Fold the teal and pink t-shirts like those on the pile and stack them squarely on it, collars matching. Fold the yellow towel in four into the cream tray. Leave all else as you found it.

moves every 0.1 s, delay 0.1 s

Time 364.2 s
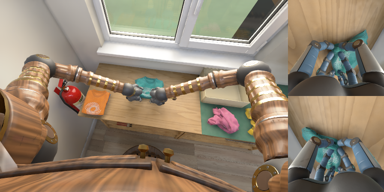C562 R530729368500591542419524447030t500475679i524500678m500525678r474500678e613603326 L489729374514591539440476577035t500528678i526500678m500474678r474500678e393607339

Li501500500
Ri499500500m500499500
hold
Rr501500500
R500498498 L501498498
R500494495499500500500 L500494495
R500488492499500501500 L498488492499500500500
R501483491498500502500 L498483492498500500500
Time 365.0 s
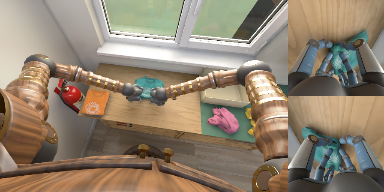C562 R530727366500591541419524446040t500470679i530500679m500530679r470500679e615601326 L489727373514591539440477577041t500530679i530500679m500470679r470500679e392606339

R501480493 L499480493497500500500
R501479500497500502500e504479506 L500479500496500500500
R502479508495500502500e504475507 L502479509495501499500
R503480519494499503500e502475507 L505480519494501499500
R504483527494499503500 L507483525493501499500
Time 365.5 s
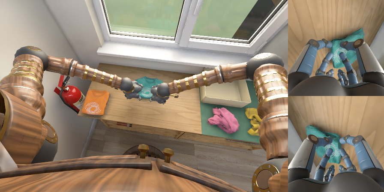C562 R531717367496594535418517445040t500470679i530500679m500530679r471500679e618590329 L489717374515594532441483579041t500530679i530500679m500470679r470500679e391594344

R504487530494499503500 L508487528494501499500
R504491529495499502500 L509491529494500499500
R504495528496500502500 L509495528495500500500e521484515
R503498527496500503500 L509498526496501499500e521489513
R503500527497499503500 L509500526497501499500
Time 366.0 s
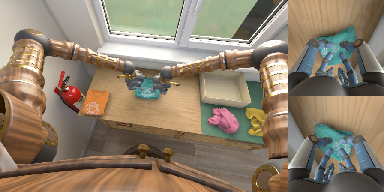C562 R532712381492596526418509443040t500470679i530500679m500530679r471500679e616583331 L493712388516596522441492580041t500530679i530500679m500470679r470500679e398585350

R503501527497499502500 L508501527497500499500
R503502527497500502500 L508501527496500499500
R503502528497500502500e486506505 L508502527496500499500
R504502527498500502500e487508504 L509502527497501499500
R503503525498499502500e488513502 L509503525497501499500
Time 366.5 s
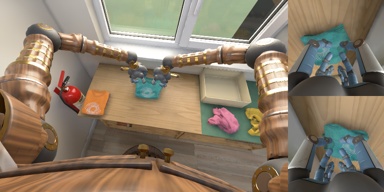C562 R533713399487597519419500442040t500470679i530500679m500530679r471500679e610584334 L498713405519597513442500581041t500530679i530500679m500470679r470500679e410585355

R503506521497499502500e486517502 L507506521497500500500
R502507518497500501500 L505507519498500500500
R501507514 L504508514498500500500
R501507510499500500500 L502507510
L501503504500500501500
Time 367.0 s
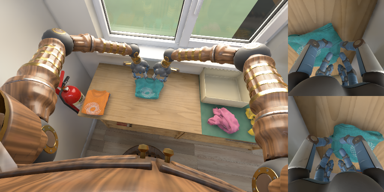C562 R534717409485598514419496441040t500470679i530500679m500530679r471500679e603591334 L501717415519598507442505582041t500530679i530500679m500470679r470500679e418592355

R500500500
R500499498
hold
hold
hold
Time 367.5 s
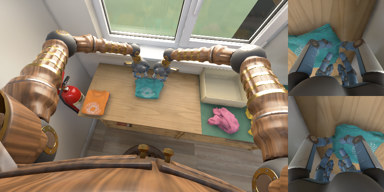C562 R534718410485598513419495441040t500470679i530500679m500530679r471500679e603591334 L501718416518598508443505582041t500530679i530500679m500470679r470500679e419592356

R501502502500500499500 L501502501
R502505504499500498500 L502506503500500502500
R502510506499500497500 L503510505500500503500e523508503
R503513508499500497500 L503513506500500504500
R502515506498501496500 L502515505500500505500
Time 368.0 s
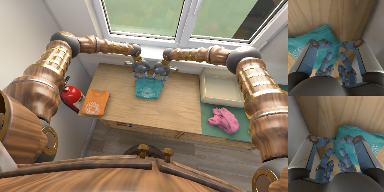C562 R535721413487598512419497441040t500470679i530500679m500530679r471500679e599594335 L502721418516598507442504582041t500530679i530500679m500470679r470500679e423593356

R501516504498501496500 L502516503500500505500
R500517502499500496500 L501516502500500504500
R500516501499500496500e471515500 L501516501500499504500
R500512500 L501513499500499503500
R500509499500500498500 L501509499500500502500
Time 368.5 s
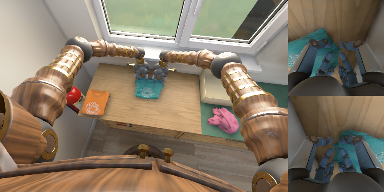C562 R536731415494599508419500442040t500470679i530500679m500530679r471500679e586602335 L502731421508599506442500581041t500530679i530500679m500470679r470500679e435600356

hold
Li500500501
L500501499i501500501
Ri503499501
Li502500502
R500501498t500504500i497499501m500495500r505500500 L500500499501500500500t500494499i497500501m500505500r506500499
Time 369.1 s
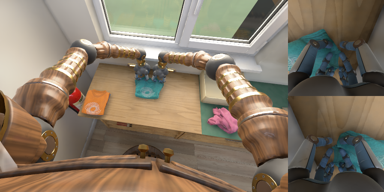C562 R536733416496600508419501442040t500470679i528501678m500530679r471500679e583604336 L502733421506600506442499581041t500530679i528500678m500470679r470500679e438602356

Ri497499501 L501501498r506500500
R499501498t500504500m500495500r505500500 L501501498t500495500i496500501m500505500
R499501497t500504500i497500501m500495500r505500500 Lt500496500i497500501m500505500r505500500
Rt500504500i497500501m500495500r505500500 L500501498t500496500i497500501m500505500r506500500
Rt500504500i497501501m501494500r505500500 L501501497t500495500i497500501m500505500r506500500
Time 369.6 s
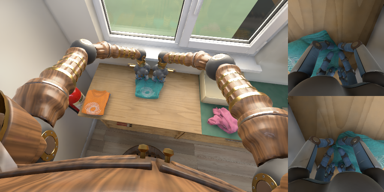C562 R536733416496600508419501442027t500477679i522499678m499523679r478500679e583604336 L502733421506600506442499581026t500522679i521500678m500477679r478500679e437602356

R499501497t500505500i497501501m501494500r506500500 Lt500495500i497500501m500505500r506500500
Rt500504500i497501501m501494499r506500500 L500500498t500495500i497499501m500505500r506500499
Rt500505500i497501501m501493499r506500500 L500500497t500495500i496499501m500506500r506500499
R500501498t500505500i496501500m501494499r506500499 Lt500495500i496499500m501506499r506500499
R499501497t500505500i496500500m501494499r507500499 L500501498t500495500i495499500m501506499r505500500
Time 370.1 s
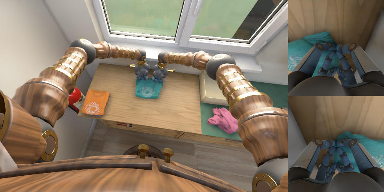C562 R535733415496600508419501442014t500483679i517500678m499517680r485500680e584603336 L503733420506600506442499581013t500515679i515501679m499483680r485500679e437602356

Rt500505500i496500500m501493499r507500499 L500501498t500495500i495499500m501506499r505500500
R500501497t500505499i496501500m501493499r506500499 L500500497t500494500m501506500r506500500
R500501497t500506499i501501500m501498499r508500501 L500501497t500494499i495499500m501507499r507500500
Rt500506499r508500500 Lt500492499i494499499m501503498r509500500
Rt500506500r509500499 Lt500491499i492499501m501502498r510500499
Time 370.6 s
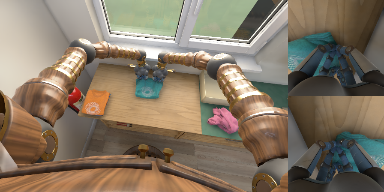C562 R535733415496600508419501442007t500488680i515499679m498514680r491500682e584603336 L503733420506600506442498581005t500511681i512501680m499486681r489500682e436602356

Rt500508498i500501500 Lt500491498i491499500
Rt500510499 Lt500484491i483500489m502520490r522501489
Rt500512496i492501496m501488494r513499494 Lt500473483i470500476m501534479r537501477
Rt500520487i477500487m501473484r530498483 Lt500465476i460500464m501543468r547502466
Rt500528478i466500476m501461473r544497469 Li460500467
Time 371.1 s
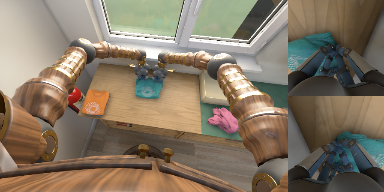C562 R535733415496600508419501442003t500492682i512499677m500514680r492503683e584603336 L503733420506600506442498581004t500509682i509500681m500486680r495498682e437601356

R499502497t500530477i466501475m500459470r547497466
Lr544502468
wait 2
R500498497 L500498498
R501493497500501501500 L500493497500499499500e499496501
R501486497501502502500 L499487497501498497500e491492502
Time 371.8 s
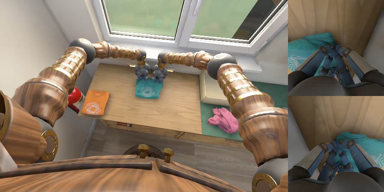C562 R535732414495600508419501442002t500492681i511498677m500513680r493502682e586602336 L503732419506600506442499581003t500509682i509500680m501486680r495498681e435600356

R501480496502503503500 L499480497501497496500e486489502
R500478494503505503500 L499477496501496497500
R501478494503506502500e513484502 L499478494502495497500
R501479494502506502500e511484502 L499479494502494497500
R499479494502505502500 L498480494502494498500
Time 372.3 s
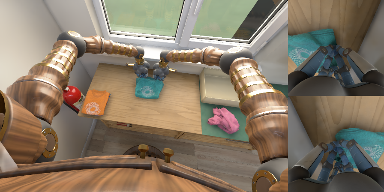C562 R535723412493599513415500448002t500492681i511498677m500513680r493502682e595594336 L502723418511599509436500577003t500509682i509500680m501486681r495498681e427593357

R500480492503505502500 L498481493502494498500
R500481492503506502500 L499481492502494497500
R500485493502505501500 L500484493501496498500
R499489495501503501500 L500489495501497499500
R500495496 L500495497
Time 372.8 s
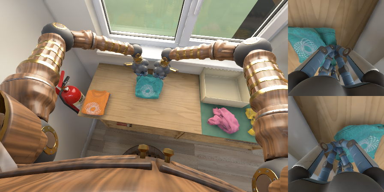C562 R534713410491598519410500457002t500492681i511498677m500513680r493502682e603584336 L502713415514598515429500570003t500509682i509500680m501486681r495498681e418585357

L500499498
hold
R500499499
hold
hold
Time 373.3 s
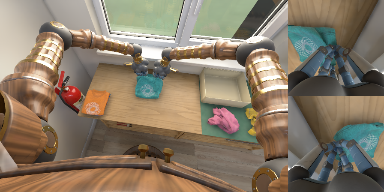C562 R534712409491598519409499458002t500492681i511498677m500513680r493502682e604584336 L501712414514598515427500569003t500509682i509500680m501486681r495498681e418584357

hold
R500498499
hold
hold
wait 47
Le498513496
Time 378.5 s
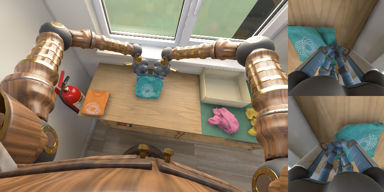C562 R534711409491598519409499458002t500492681i511498677m500513680r493502682e604584336 L502712414514598515427500569003t500509682i509500680m501486681r495498681e418584357

Le493524492
Le491529489
Le493531488
Le495531488
Le496531487
